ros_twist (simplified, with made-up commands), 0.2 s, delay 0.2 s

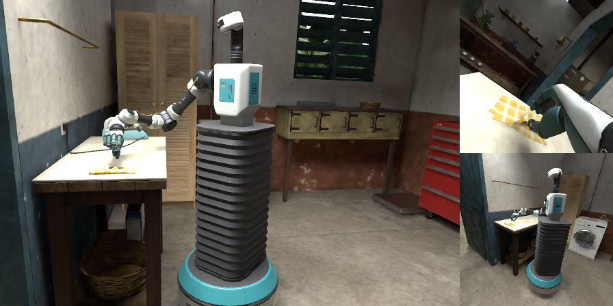R 505 -273 913, 40 40 -83, 58 59 56, 16, tips 15 31 124, 24 62 125, 7 62 125, -10 40 66, -21 39 60. Camera 1342 852 1228, -82 -53 -21, -55 83 4

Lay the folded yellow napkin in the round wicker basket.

twist: {linear: {x: 0.040, y: 0.033, z: 0.021}, angular: {x: -0.48, y: 0.45, z: 0.01}}
gripper: {position: 0.017}
thumb: {thumb_x: 0.000, thumb_y: 0.000, thumb_z: 0.000}
index: {index_x: 0.000, index_y: 0.000, index_z: 0.000}
middle: {middle_x: 0.000, middle_y: 0.000, middle_z: 0.000}
ring: {ring_x: 0.000, ring_y: 0.000, ring_z: 0.000}
little: {little_x: 0.000, little_y: 0.000, little_z: 0.000}
